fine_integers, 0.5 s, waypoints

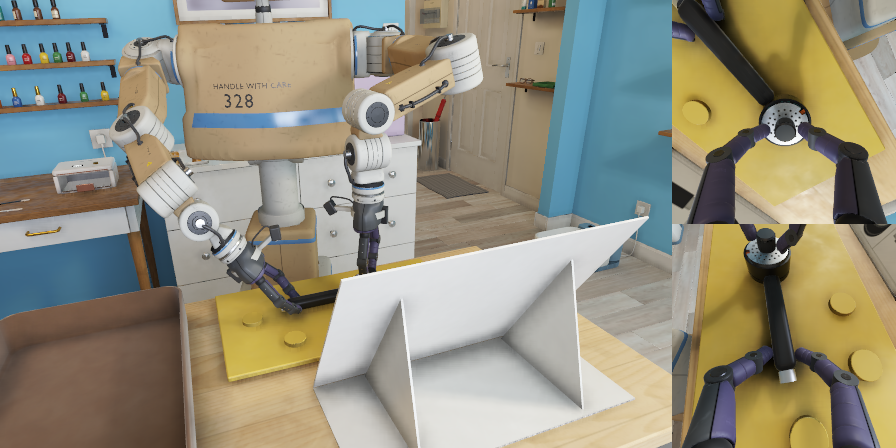R 438 60 29, -7 64 -76, 99 11 0, 25, tips 0 -21 146, 0 20 147. L 392 207 66, 0 0 -100, -95 32 0, 31, tips 0 24 146, 0 -24 147. Base. Camera 1210 140 501, -92 1 -38, 2 100 -4
43767,6036,2933,-16992,-18994,-6255,2509,0,-2126,14641,0,2044,14686,39232,20682,6555,18253,-25544,-32,3147,0,2426,14592,0,-2381,14672,0,0,0

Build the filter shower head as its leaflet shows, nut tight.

43770,6055,2935,-16990,-18993,-6251,2440,0,-2093,14635,0,2067,14675,39049,20832,6580,17908,-25762,-24,2022,0,1817,14592,0,-1881,14672,1,0,-2
